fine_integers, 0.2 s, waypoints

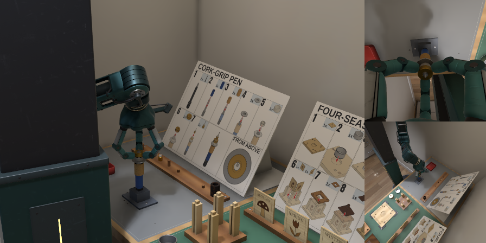R 48 -261 929, 0 -1 -100, -93 37 0, 25, tips 0 -21 136, 18 11 135, -18 10 136. Base. Camera -1234 183 1584, 85 -37 -38, -40 -91 0
4813,-26059,92901,17558,-25979,87,2492,0,-2078,13596,1831,1057,13525,-1763,1018,13580,0,0,0

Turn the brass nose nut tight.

4833,-26035,92958,19384,-24758,22,763,0,-1530,13338,1227,705,13216,-1055,613,13172,-7,2,5
